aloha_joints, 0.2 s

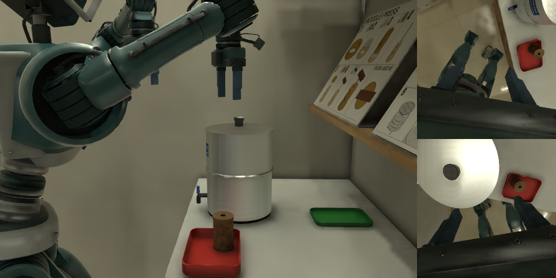R joints 121 21 -102 83 -61 94 -111, 473 -77 374, -1 0 -100, -18 -98 0, 90. L joints 119 29 -76 115 126 -103 -65, 289 71 414, 0 1 -100, 36 -93 -1, 69. Torso joints 387. Base. Camera -77 -875 448, 51 84 -20, 85 -52 -2
[2.085, 0.498, -1.321, 2.004, 2.206, -1.800, -1.132, 0.63, 2.114, 0.374, -1.778, 1.440, -1.068, 1.643, -1.933, 0.82, 0.387, 0.000, 0.000, 0.000]

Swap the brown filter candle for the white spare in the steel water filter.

done
